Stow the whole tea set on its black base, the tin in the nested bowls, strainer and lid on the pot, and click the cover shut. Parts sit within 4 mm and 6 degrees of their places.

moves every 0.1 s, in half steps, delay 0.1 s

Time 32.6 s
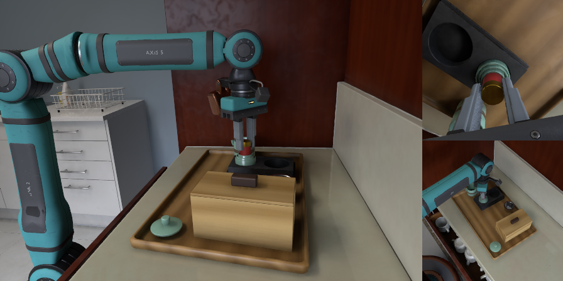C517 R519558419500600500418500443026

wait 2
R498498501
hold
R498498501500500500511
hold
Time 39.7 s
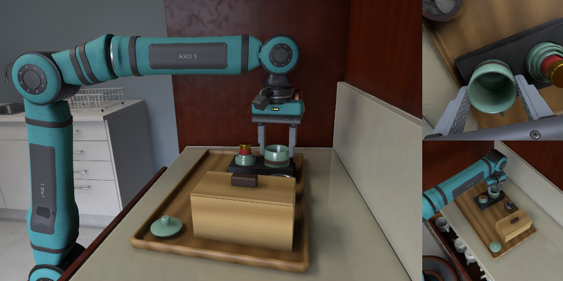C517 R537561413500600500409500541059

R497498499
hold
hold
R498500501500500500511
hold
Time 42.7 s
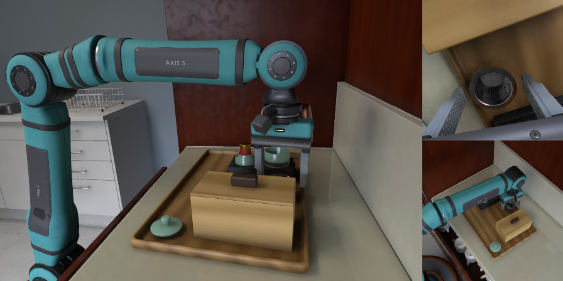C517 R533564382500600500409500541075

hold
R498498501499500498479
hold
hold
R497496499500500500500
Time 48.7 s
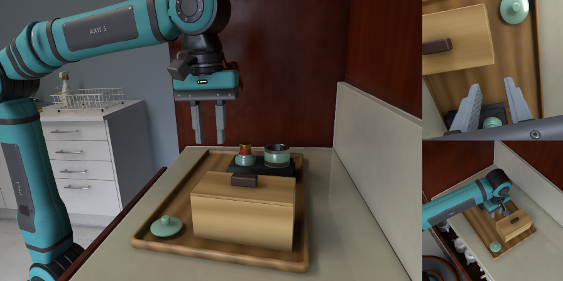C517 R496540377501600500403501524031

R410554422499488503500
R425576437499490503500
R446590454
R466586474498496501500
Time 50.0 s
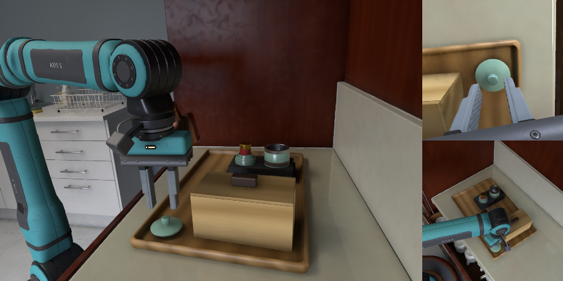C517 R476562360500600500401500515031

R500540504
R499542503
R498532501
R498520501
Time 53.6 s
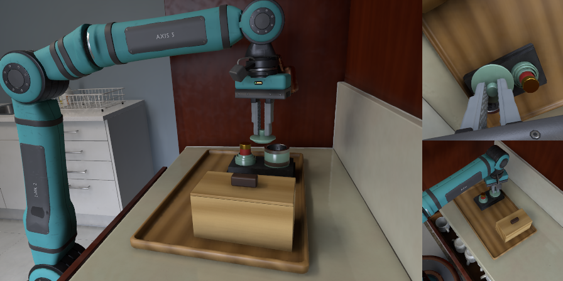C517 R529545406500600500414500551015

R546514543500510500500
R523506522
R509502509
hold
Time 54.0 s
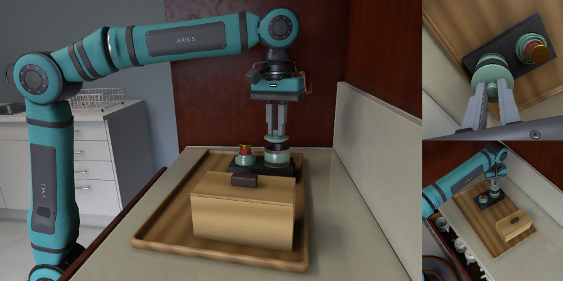C517 R537548413500600499417500556015

hold
hold
R498506501
R498516501
R498524501
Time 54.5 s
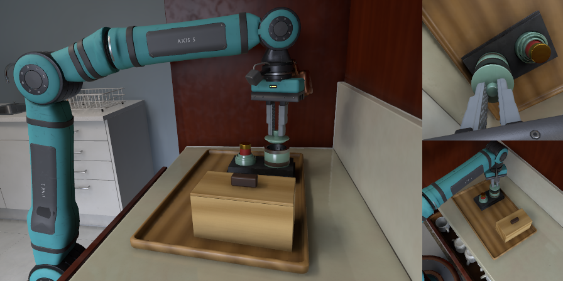C517 R537548413500600500417500556015

R499526498
R497520499
R497514499
hold
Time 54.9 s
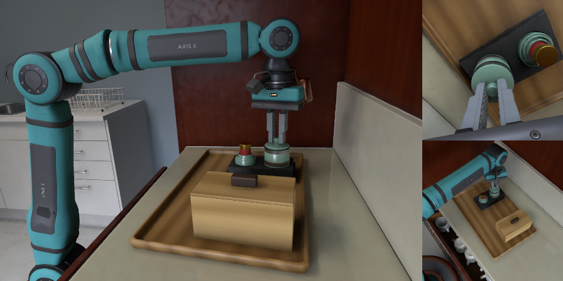C517 R537553413500600500417500556015

hold
hold
hold
R497498499502500499511
hold
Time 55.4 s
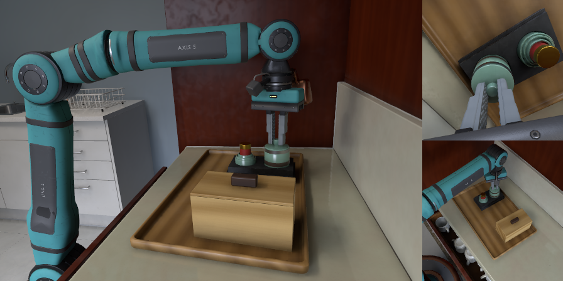C517 R537554413500600500417500556016

hold
R498498501
R497488497500502500500
R495470494500504500500
R485452472500520500507
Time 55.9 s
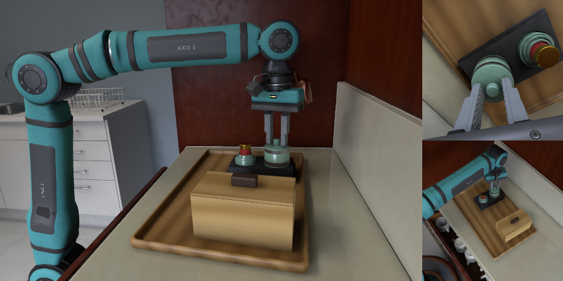C517 R537553413500600500417500556026

R470444439500542500500
R456448408500562500500
R447458388500576500500
R441470380498582501500
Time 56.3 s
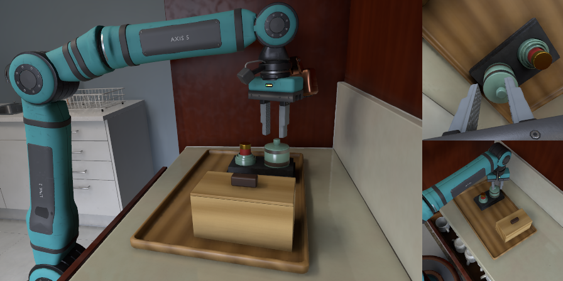C517 R533545405500600501430500571033

R439480376498586501500
R439486376498586501500
R439492376500586500500
R442498382498582501500
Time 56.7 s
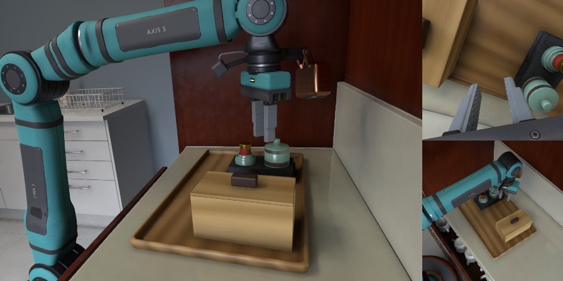C517 R524541384500600501473499596033

R447502388498576501500
R456506408498564501500
R466508430498548501500
R478508457498530501500
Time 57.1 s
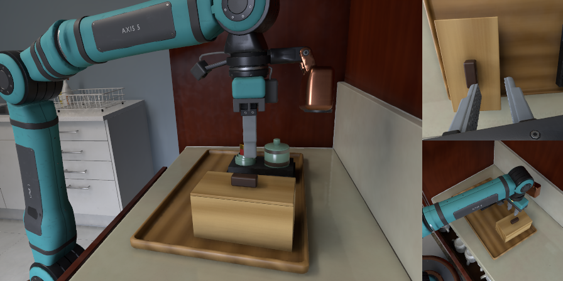C517 R514541365500600501518499598033

R488504479
hold
hold
hold
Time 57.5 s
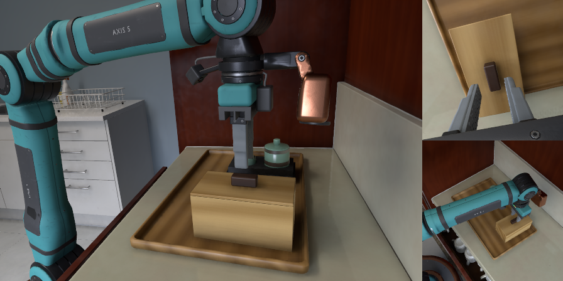C517 R512543359500600500531500595033

hold
hold
R497498503
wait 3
R499514503
R498532501
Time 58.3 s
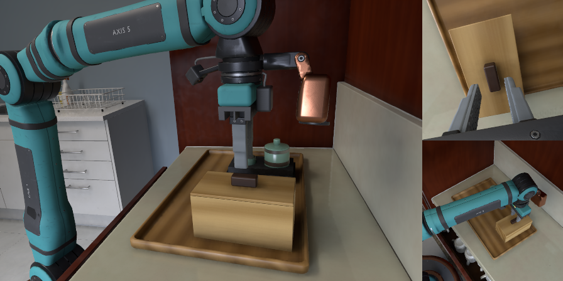C517 R512543360500600500531500595033

R498548501500498500500
R498550501
R499538503
R499524503
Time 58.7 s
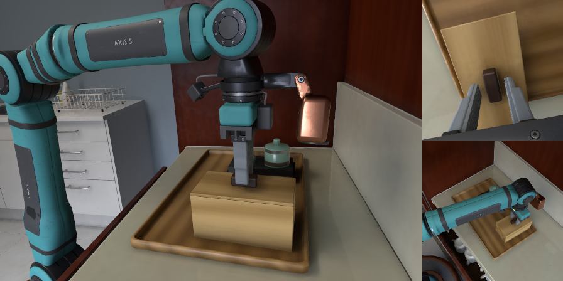C517 R512551359500600500530500595033

hold
R498502501
hold
R496498502500500500476
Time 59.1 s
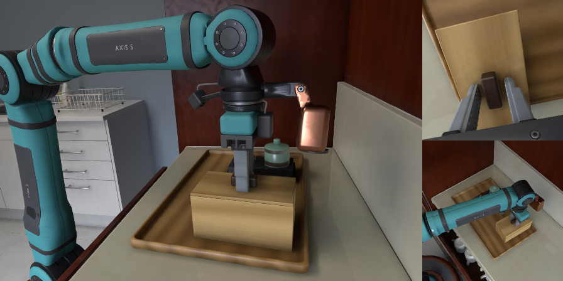C517 R512553360500600500530500595033

hold
hold
hold
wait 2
R501482506
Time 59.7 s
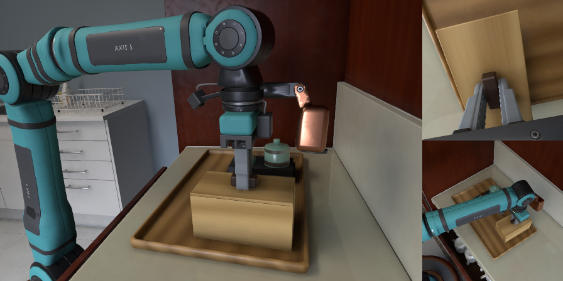C517 R512553360500600500530500595017

R503466516
R510448542
R517438567
R523434589499498498500
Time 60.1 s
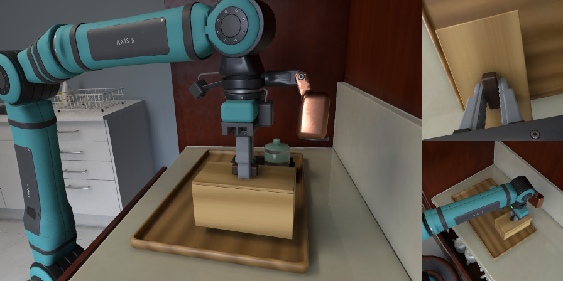C517 R513548363500600500530500595017

R527434598
R527436602
R528440604502498499500
R528444606
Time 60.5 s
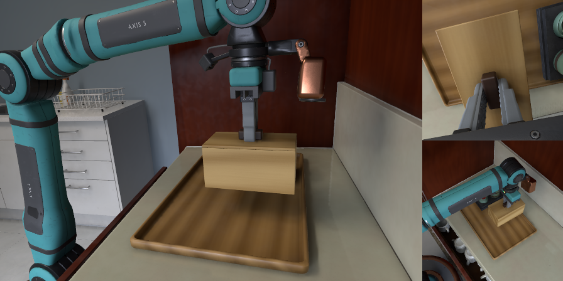C517 R518537380500600499529501596017

R529448608
R530454609
R528462610500498500500
R528474606
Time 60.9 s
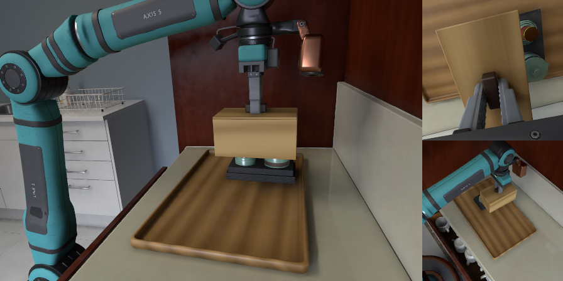C517 R523529398500600500529500596017

R526484596
R519494575
R513500553
R504500529
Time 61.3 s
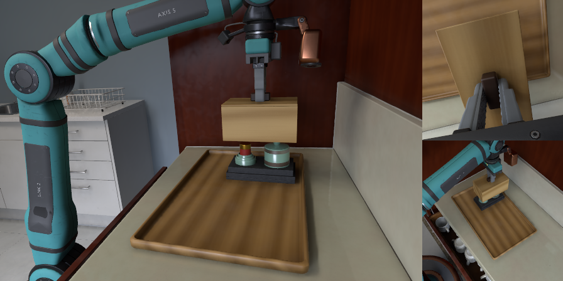C517 R528527413500600499528501596017

R501498513
hold
hold
hold
hold
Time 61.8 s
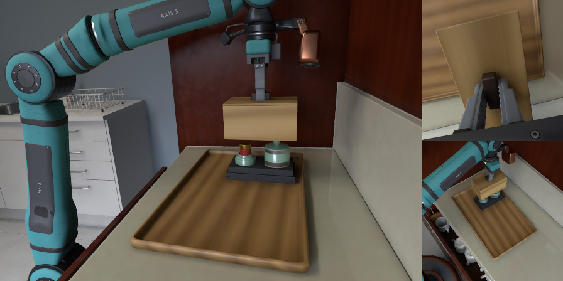C517 R529527416500600500528500596017

hold
R497498497
hold
hold
R497496499
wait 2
R497508499
R497524499500498500500
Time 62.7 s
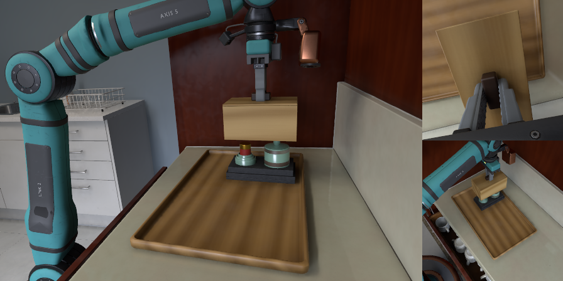C517 R528527416500600500528500596017

R497544499
R498558501
R498566501
R498566501
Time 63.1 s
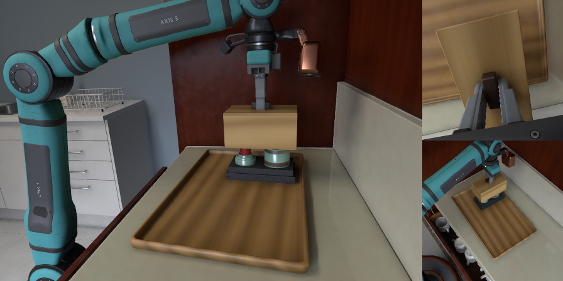C517 R529533416500600500527500596017

R497554499
R497542499
R497532499
R497528499
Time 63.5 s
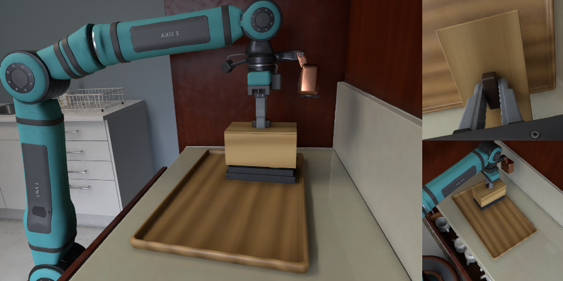C517 R529544416500600500527500596017

hold
R498506501
hold
hold
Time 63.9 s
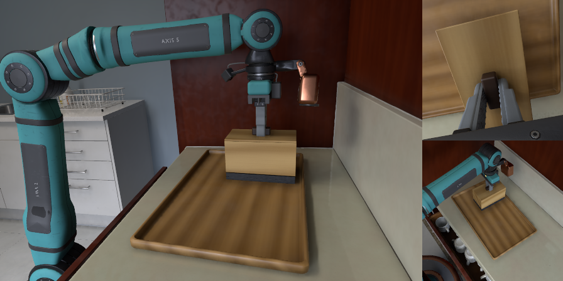C517 R529548416500600500527500596017

R497498499
hold
R497504499
R497510499
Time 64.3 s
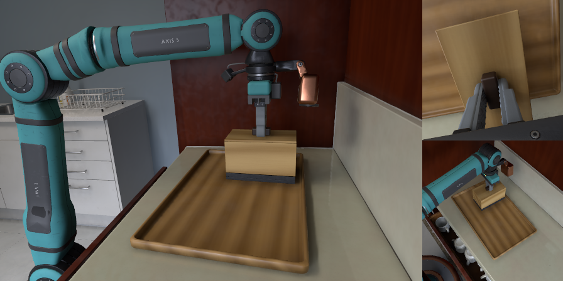C517 R529548416500600500527500596017

R498516501
R498522501
hold
hold
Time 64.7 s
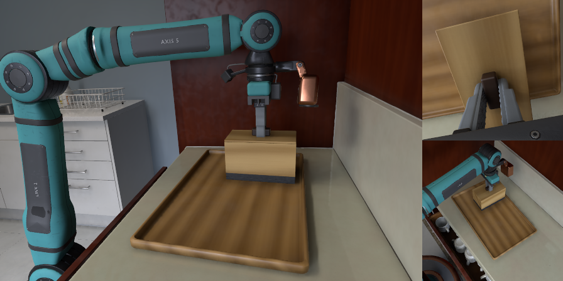C517 R528548416500600500527500596017

hold
R497508499
R497498499500500500525
R497496499
R498496501
hold
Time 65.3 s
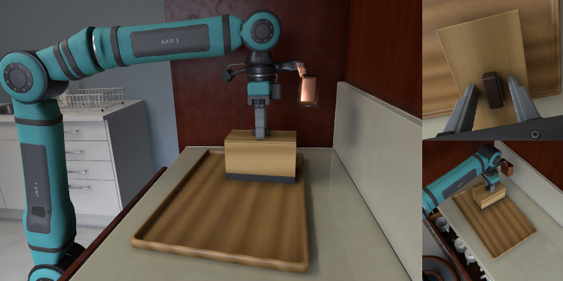C517 R528548416500600500527500596042

R498492501
R497476499
R496452500500500500538
R489422501
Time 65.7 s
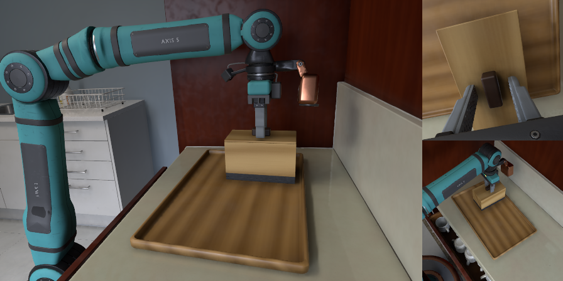C517 R529547416500600500527500596042

R481402502500500500540
R466396502500500500540
R452404502500500500540
R449428504500500500540
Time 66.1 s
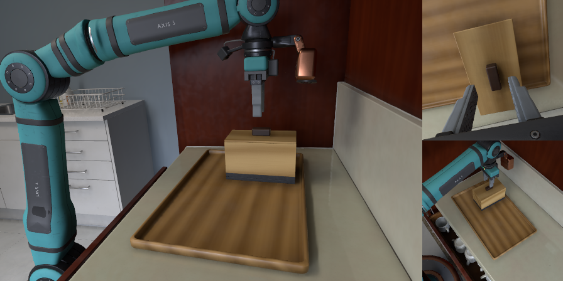C517 R526533416500600500527500596042

R455452503500500500540
R472478502500500500529
hold
hold
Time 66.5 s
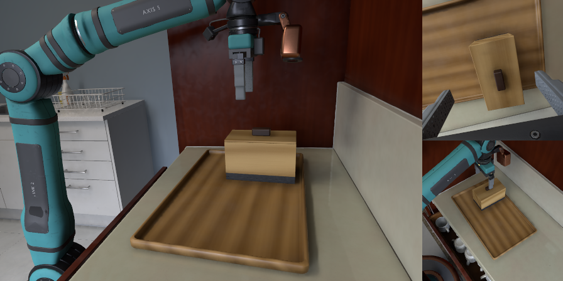C517 R519523417500600500527500596110

hold
hold
hold
hold
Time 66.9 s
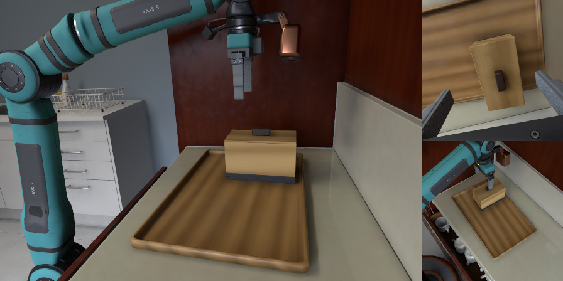C517 R519523416500600500527500596110

hold
hold
hold
hold
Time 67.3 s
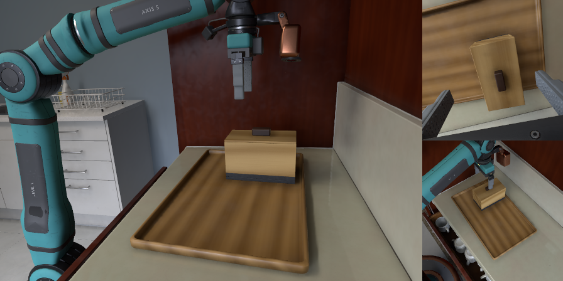C517 R519523416500600500527500596110

done
